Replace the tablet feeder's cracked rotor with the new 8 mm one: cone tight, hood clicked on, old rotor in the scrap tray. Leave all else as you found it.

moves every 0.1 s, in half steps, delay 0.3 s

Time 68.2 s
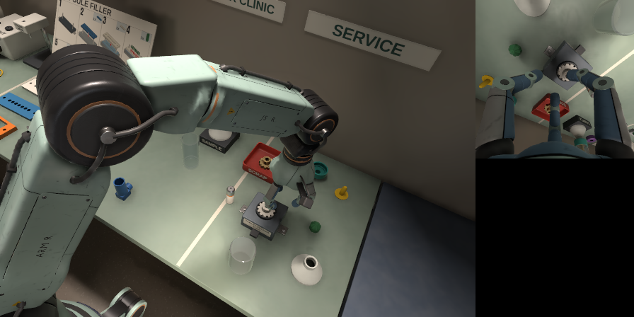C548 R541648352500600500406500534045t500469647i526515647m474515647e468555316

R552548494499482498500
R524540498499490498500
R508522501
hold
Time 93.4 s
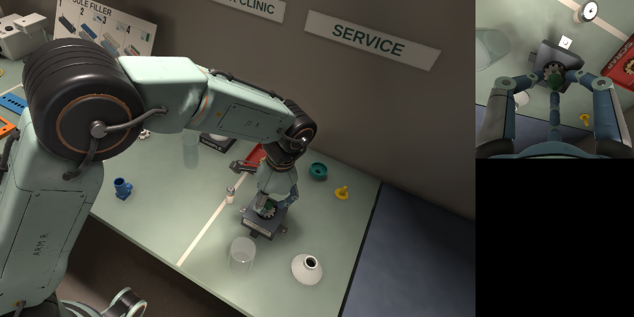C548 R531655354500600500551500586040t500471647i524514646m476514646e463552316

R500500500500396500500
R500500500499398498500t500506500i496498501m505497500
R500500500499398498500t500512500i491495501m510494500
R498500501500406500500t500512500i490494500m510494500
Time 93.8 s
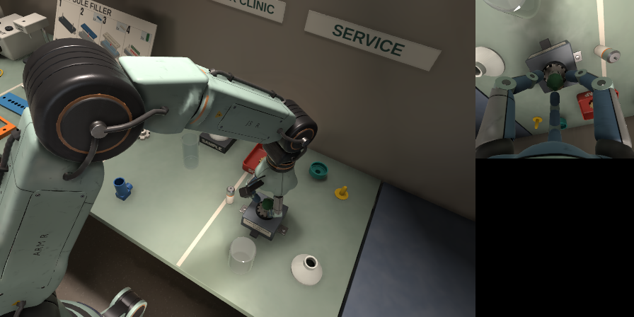C548 R531655354500600500467500594040t500471647i524514646m476514646e464552316

R500500500500440500500t500503499i497498499m503498499
R500500500500480500500t500506497i493496496m507496496
Rt500511494i487492492m514493492
Rt500513494i485490492m516491492
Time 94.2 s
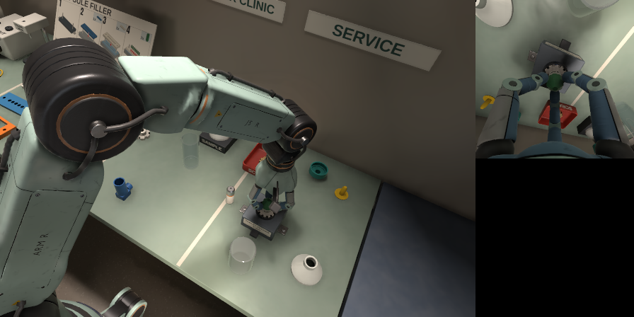C548 R531655354500600500413500549024t500481648i518510647m482510647e463552316

Rm515492492
hold
hold
R500496500
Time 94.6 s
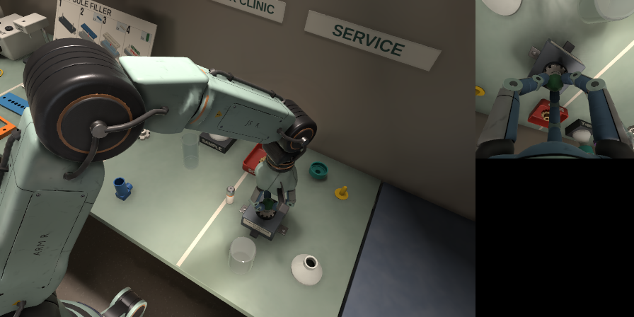C548 R531655354500600500411500546022t500481646i517510646m483509646e464552316

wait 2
R500498500500542500500
R500498500500586500500
R500498500500602500500
R500498500500604500500
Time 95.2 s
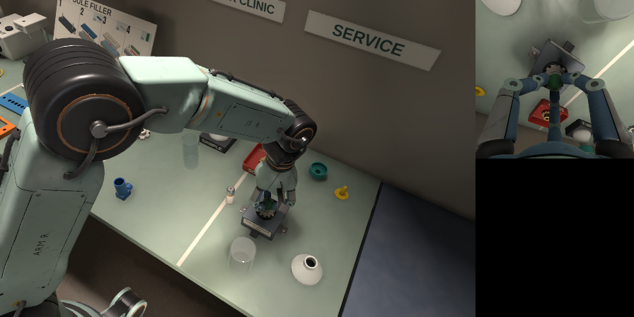C548 R531655354500600500413500550022t500481646i517509646m484510646e463552316

R500498500500602500500
R500498500500604500500
R500498500502602499500i484493492m513490492
R500498500502600499500
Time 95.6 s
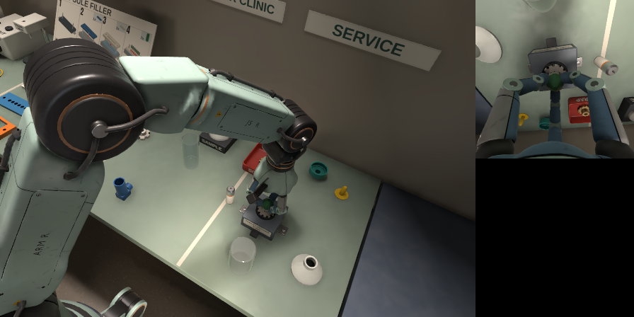C548 R531655354500600500472500596022t500481646i518509646m484510646e464552316

R500498500501602502500
R500498500501602502500
R500498500500604500500
R500498500500604500500
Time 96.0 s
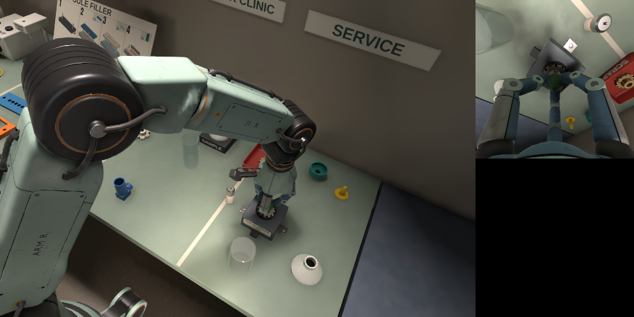C548 R531655354500600500547500588022t500481646i517509646m484510646e463552316

R501498502500602500500
R501498502500604500500
R500498500500602500500
R500498500500604500500
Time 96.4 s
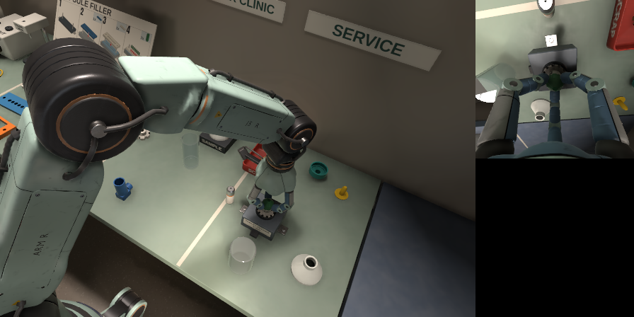C548 R531655354500600500596500529022t500481646i517509646m484509646e463552316

R500498500500602500500
R500498500500600500500i485494492m513490493
R500498500500604500500
R500498500500602500500
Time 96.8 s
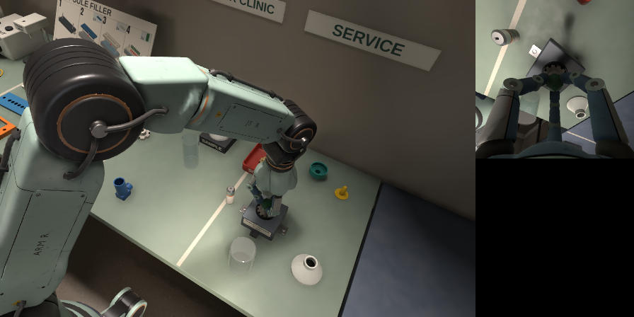C548 R531655354500600500583500445022t500481646i517509646m484509646e464552316

R500498500500604500500
R500498500500604500500
R500498500500602500500
R500498500500604500500
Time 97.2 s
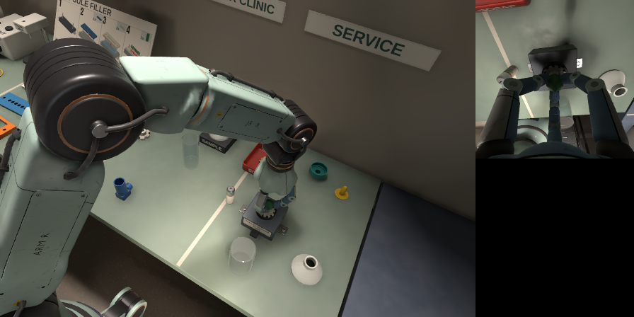C548 R531655354500600500529500404022t500481646i516510646m483509646e464552316

R500498500500602500500
R500498500500594500500t500509496i489494495m511493494
R500498500500560500500t500503499i496498499m504497499
R500498500500522500500t500499500i501501500m499500500
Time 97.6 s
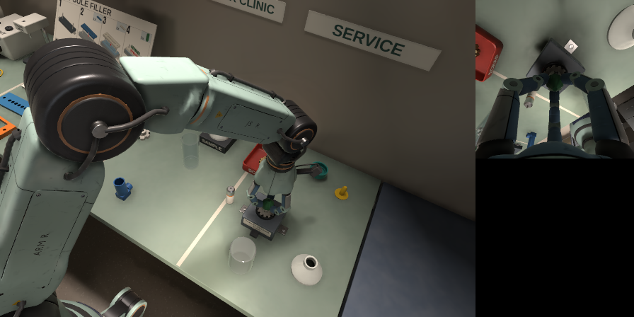C548 R531655354500600500454500411022t500481646i516510646m483509646e464552316

Rt500497500i502502500m497501500
Rt500495499i504503499m496502499
Rt500491500i507504500m493504500
Rt500493500i506503500
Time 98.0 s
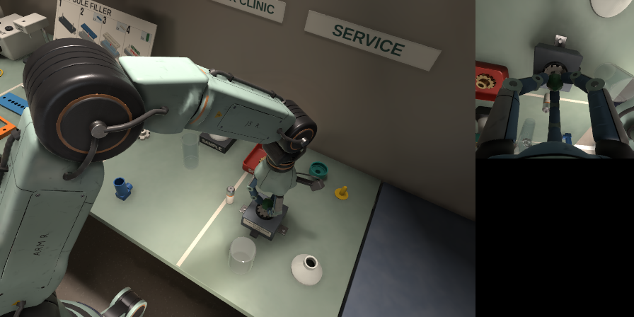C548 R531655354500600500425500434025t500480647i518510647m482510647e464552316

Rm496503501
Rm499501500
hold
R500502500
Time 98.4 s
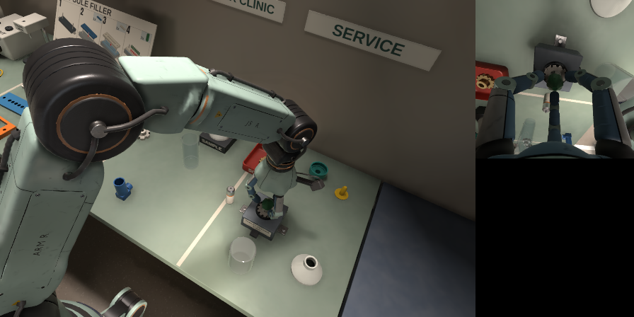C548 R531655354500600500425500434041t500471646i525514646m475514647e464552316

hold
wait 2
R500500500499456498500
R500500500499412498500
R500500500500400500500
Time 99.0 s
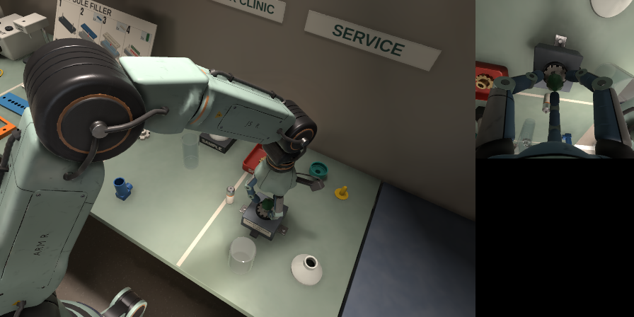C548 R531655354500600500425500434041t500471646i525514646m475514646e464552316

R502500499500398500500
R502500499500398500500
R500500500500396500500
R500500500500396500500
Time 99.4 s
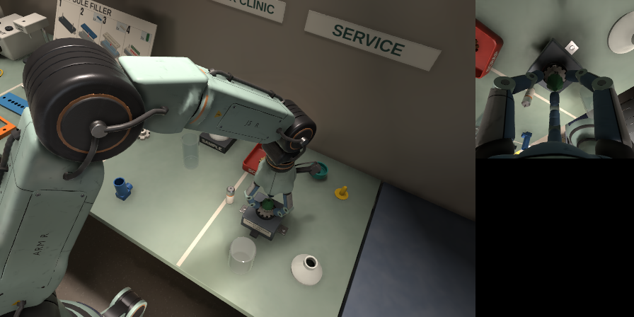C548 R531655354500600500476500403041t500471646i525514646m475514646e463552316

R500500500500398500500
R500500500500398500500
R500500500500398500500
R500500500500398500500
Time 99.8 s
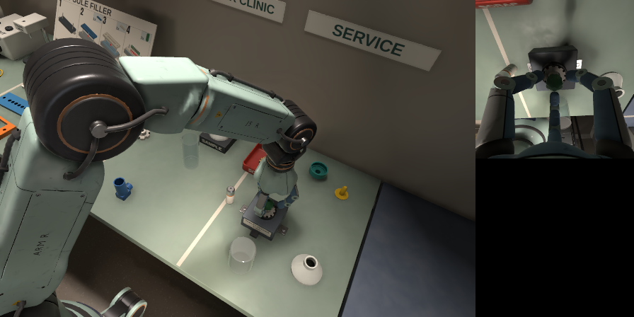C548 R531655354500600500552500414041t500471646i525514646m475514646e464552316

R500500500500398500500
R500500500500398500500
R500500500500398500500
R500500500500396500500
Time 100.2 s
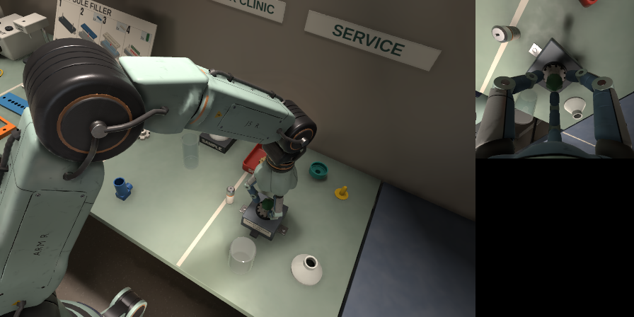C548 R531655354500600500597500476041t500471646i525514646m475514646e464552316

R500500500500396500500
R500500500500396500500
R500500500500398500500
R500500500499396498500
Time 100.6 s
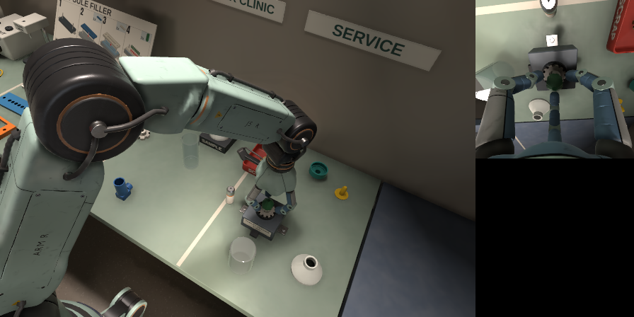C548 R531655354500600500586500551041t500471646i525514646m475514646e464552316

R500500500499396498500
R500500500500396500500
R500500500500398500500
R500500500500396500500
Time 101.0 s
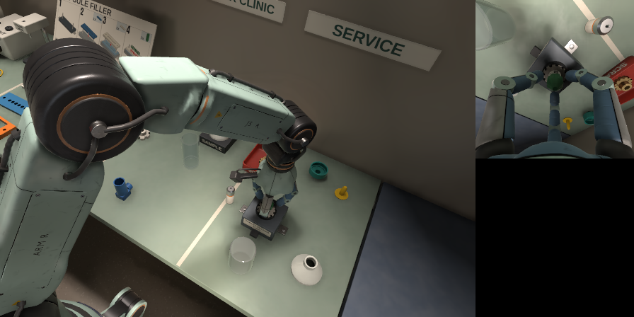C548 R531655354500600500525500597041t500471646i525514646m475514646e464552316

R500500500500396500500
R500500500500396500500
R500500500499406498500
R500500500499440498500
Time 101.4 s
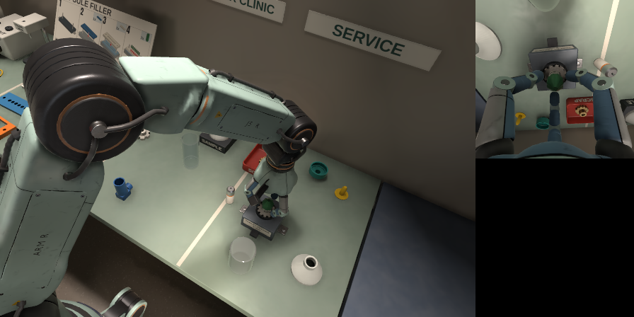C548 R531655354500600500450500586041t500471646i525514646m475514646e464552316

R500500500500478500500
hold
Rt500505500i496497500m505498500
Rt500511500i490494500m510495500
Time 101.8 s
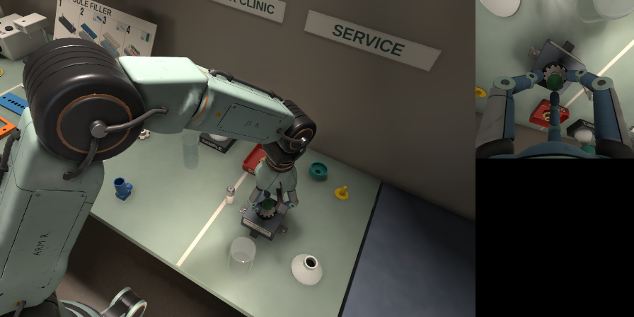C548 R531655354500600500411500546041t500471646i525514646m475514646e463552316

Rt500511500m510494500
Rt500503500i498499500m502499500
Rt500503498i494497497m506496497
R500500500t500509495i486492492m514492492
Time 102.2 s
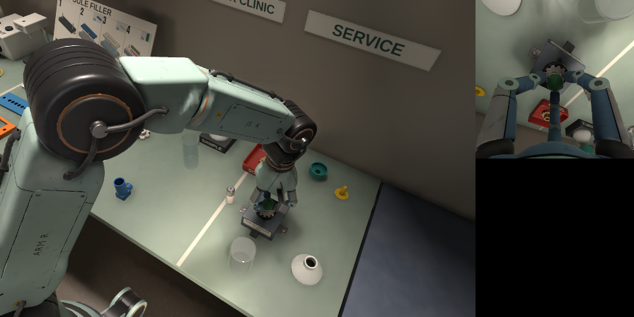C548 R531655354500600500411500546028t500478646i520511647m481511647e464552316

Rt500516492i479488488m521488487
Rt500514493
Ri481490489
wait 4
R500496500
hold
hold
R500496500500544500500
R500496500500588500500
R500496500500602500500
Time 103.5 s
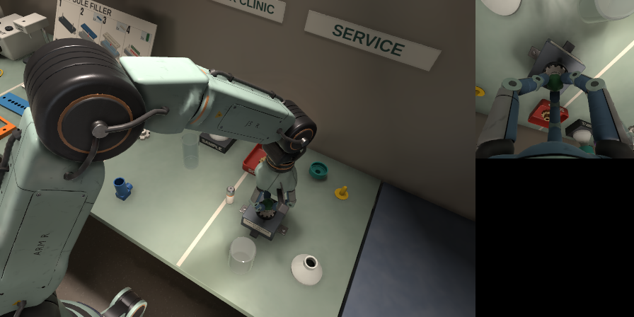C548 R531655354500600500411500546021t500482645i517509646m484510646e464552316

R500496500500602500500
R500496500500604500500
R500496500500604500500
R500496500500604500500
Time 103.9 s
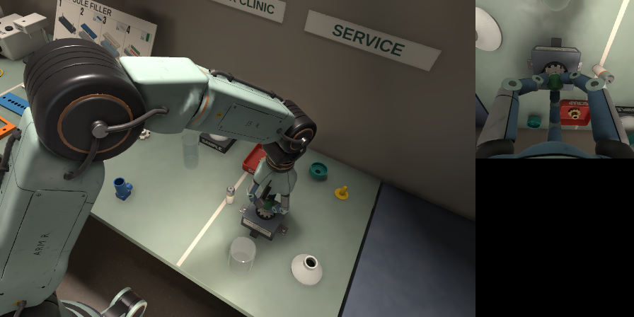C548 R531655354500600500455500589021t500482645i517509646m484510646e464552316

R500496500500602500500
R500496500502602499500
R500496500502602499500
R500496500500602500500i480491489m518488489
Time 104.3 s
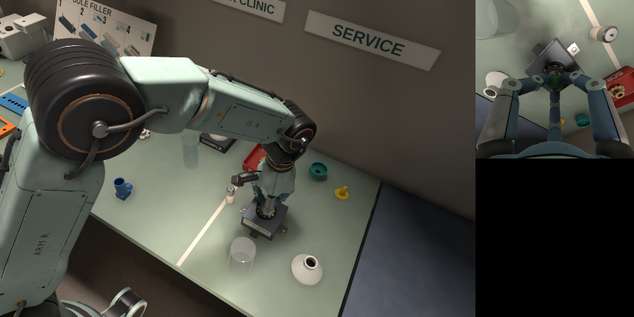C548 R531655354500600500531501595021t500481645i517509646m484510646e464552316

R502496499501604502500
R502496499501604502500
R500496500500602500500
R500496500500604500500
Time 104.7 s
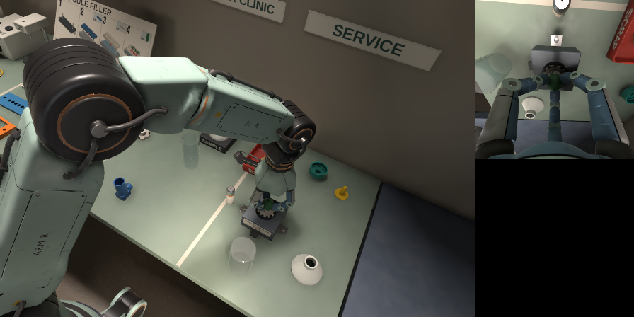C548 R531655354500600500589500546021t500481645i517509646m484509646e463552316

R500496500500604500500
R502496499500604500500
R502496499500600500500
R500496500500588500500
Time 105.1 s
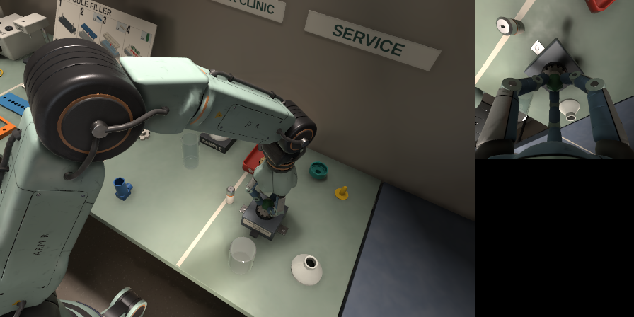C548 R531655354500600500595500470021t500481645i516509645m484509646e464552316

R500496500500576500500
R500496500500570500500
R500496500500568500500
R502496499500568500500
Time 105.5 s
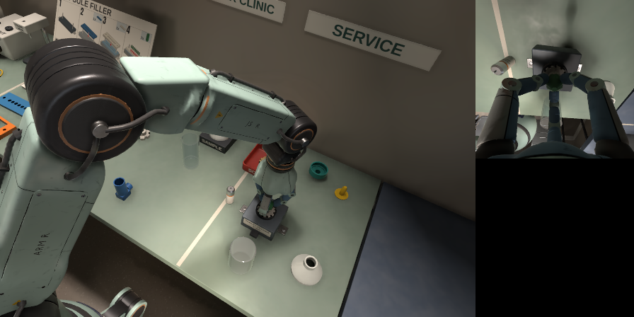C548 R531655354500600500553500415021t500481645i516509645m483509646e464552316

R502496499500568500500
R502496499500568500500
R500496500500568500500i479497489m516483488
R500496500499568498500t500514493i478500490m515481488
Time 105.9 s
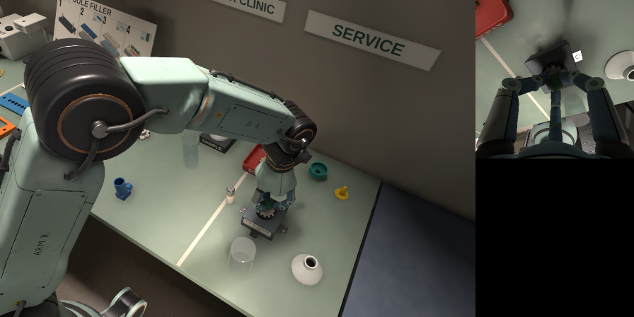C548 R531655354500600500504500400022t500481645i518506645m485512646e464552316

R500496500499568498500i477502490m514479488
R500498500500570500500
R498498501500564500500i479502491m512476488
R498498501500540500500i479504491m511474487
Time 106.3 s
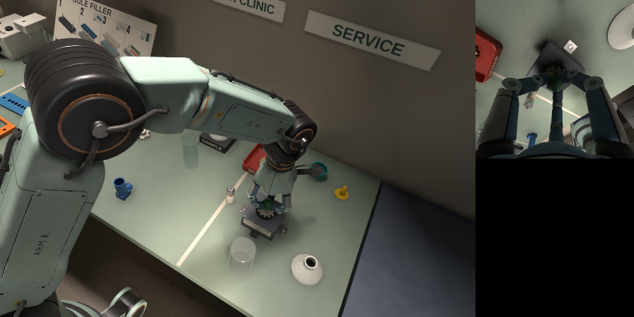C548 R531655354500600500455500411021t500481645i517504645m487515646e464552316

R498498501500518500500t500510496i485500494m511481491
Rt500504499i495501499m504494498
Rt500499500i501501500m499500500
Rt500497500i502502500m497501500
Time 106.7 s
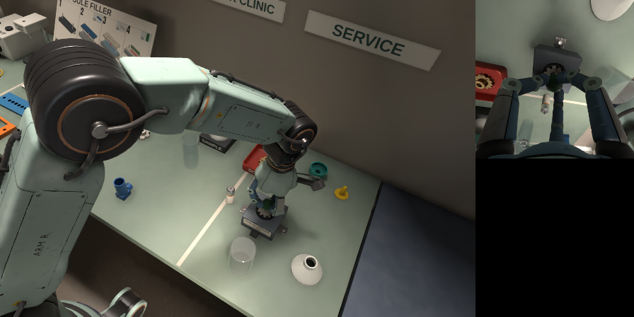C548 R532655353500600500426500433020t500482645i516503644m487516646e464552316

Rt500495500i503503500m494501500
Rt500490500i508509500m489502500
Rt500493501i510511501m489499501
Rt500495501i506509502m492498501
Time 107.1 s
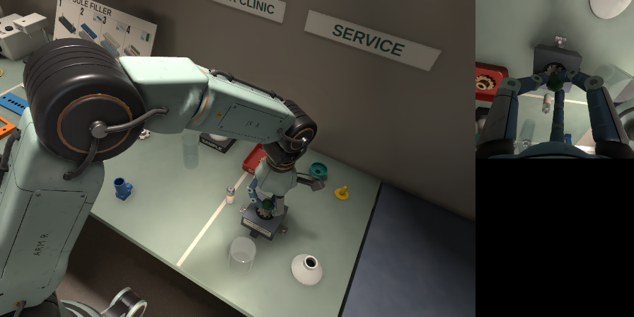C548 R532655354500600500425500434026t500479645i519503645m486518646e464552316

Ri502505502m496497501
hold
hold
Ri499500500
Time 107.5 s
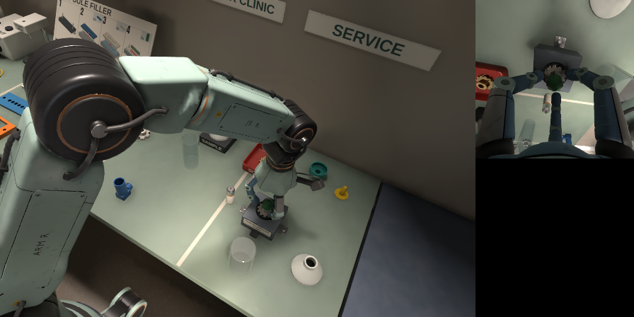C548 R531655354500600500425500434043t500471646i527514646m475517646e464552316

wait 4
R498502501
hold
R500500500
hold
hold
R500486500500498500500t500488500i510506500m490505500
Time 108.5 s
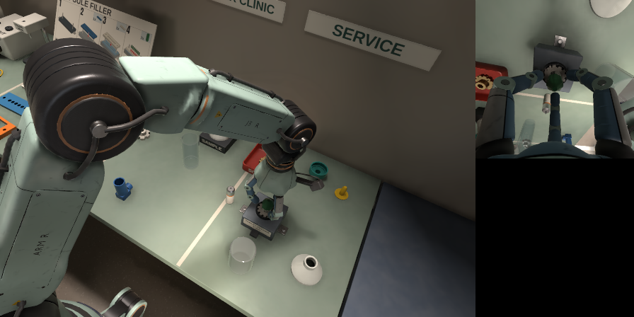C548 R531655354500600500425500434044t500471646i526515647m474516647e464552316

R499470498t500481500i515509500m484508500
R495460494500496500500
R493460485500496500500i508505499
R483470463500494500500
R468482438500492500500
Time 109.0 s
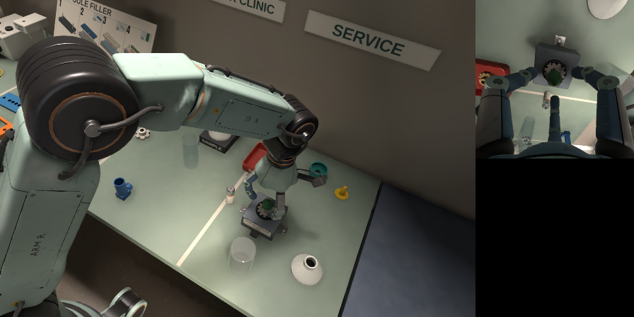C548 R531651354500600500426500433068t500457647i536521647m464521647e462552315

R460492424500492500500
R459498420500492500500
R460500422498492501500
R464502429498492501500
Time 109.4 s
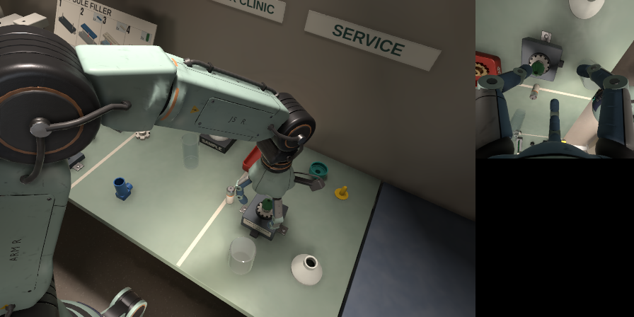C548 R526645344501600500429501430079t500452646i541524646m459523647e455547310

R474506449
R485508468498498501500
R493508488
hold
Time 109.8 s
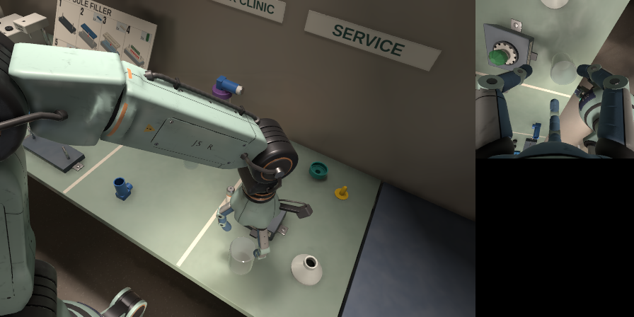C548 R517645327501600501433501426079t500452646i541524646m459523647e445542303

R500502500
hold
hold
R500510497t500501500m501500500
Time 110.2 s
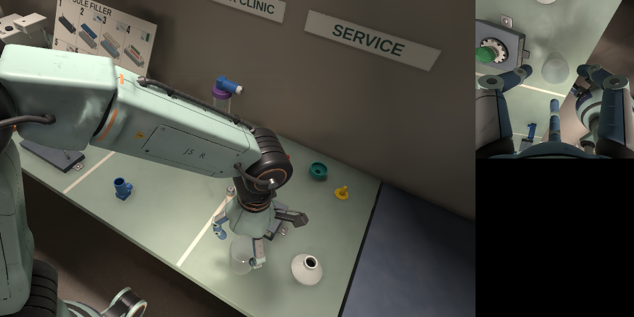C548 R516647325500600500434500425079t500452646i541524646m459523647e443541302

R500524497t500508499i491494499m510495498
R500542497t500503500i498499500m502499500
R500554497t500511499i486492498m513492498
R500552500t500498501i502501501m497502501
R500542500
